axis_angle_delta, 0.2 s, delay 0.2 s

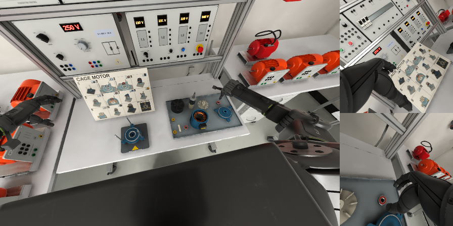R 529 -462 108, 2 -1 -100, 73 -68 2, 44, tips 13 11 105, 20 68 105, 5 68 105, -8 34 56, -18 33 50. L 430 381 338, 38 -18 -91, -82 38 -42, 81, tips 13 10 103, 18 -89 104, 3 -90 105, -11 -90 102, -24 -88 86. Base. Camera 118 -14 719, 49 -10 -87, -20 -98 0

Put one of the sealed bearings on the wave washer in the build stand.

right position: 0.4 -1.6 -4.2; rotation: 0.18 0.33 -0.93 4.3; thumb: 0.0 0.0 0.0; index: 0.0 0.0 0.0; middle: 0.0 0.0 -0.1; ring: 0.1 0.0 0.0; little: 0.0 0.0 0.0
left position: 0.0 0.0 0.0; rotation: -0.03 0.59 0.81 0.1; thumb: 0.0 0.0 0.0
base: 0.0 0.0 0.0
